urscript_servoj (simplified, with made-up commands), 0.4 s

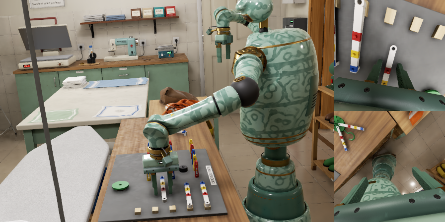R joints 132 45 -91 130 -92 113 -132, 299 -159 329, 0 0 -100, 0 -100 0, 110. L joints 109 112 -121 83 112 -85 -60, 195 691 27, -1 0 -100, 84 54 -1, 36. Torso joints 367. Base. Camera -384 1638 598, 48 -84 -27, -87 -48 -7
right: servoj([2.2991, 0.7910, -1.5931, 2.2662, -1.6038, 1.9717, -2.3049])
right: rq_move(0)
left: servoj([1.8979, 1.9471, -2.1115, 1.4411, 1.9518, -1.4824, -1.0444])
left: rq_move(172)
set_torso([0.367])
set_base([0.000, 0.000, 0.0000])

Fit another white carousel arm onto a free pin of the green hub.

left: servoj([1.8994, 1.9447, -2.1213, 1.4365, 1.9491, -1.4703, -1.0505])
set_base([0.000, 0.000, -0.0001])
